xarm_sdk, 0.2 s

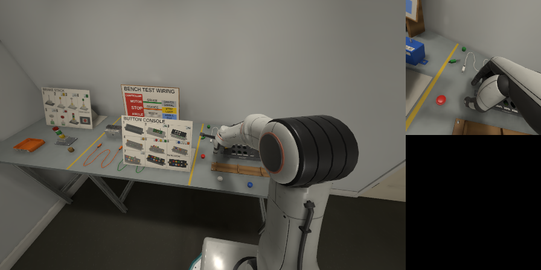R 661 171 916, 7 16 -98, 99 -16 5, 26, tips 22 33 177, 22 99 178, 9 62 105, -14 57 94, -31 55 85. Base. Head 8 41. Camera 25 169 1578, 75 11 -66, 14 -99 0
arm.set_servo_cartesian([661.1, 170.5, 915.9, 177.2, -9.9, 81.1])
arm.set_gripper_position(162)
arm.move_thumb(21.7, 33.1, 176.9)
arm.move_index(21.8, 98.7, 178.4)
arm.move_middle(8.6, 62.2, 105.3)
arm.move_ring(-13.9, 57.1, 94.0)
arm.move_little(-30.6, 55.3, 85.2)
base.move(0.0, 0.0, 0.0)
head.move(8.1, 41.0)

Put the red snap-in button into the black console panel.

arm.set_servo_cartesian([659.0, 173.6, 916.8, 177.2, -10.5, 80.1])
arm.move_thumb(21.6, 33.4, 176.9)
arm.move_index(21.5, 98.6, 178.4)
arm.move_middle(8.4, 61.5, 104.7)
arm.move_ring(-13.9, 56.5, 93.5)
arm.move_little(-30.1, 55.4, 85.4)
base.move(0.0, 0.2, 0.0)
head.move(7.9, 41.0)
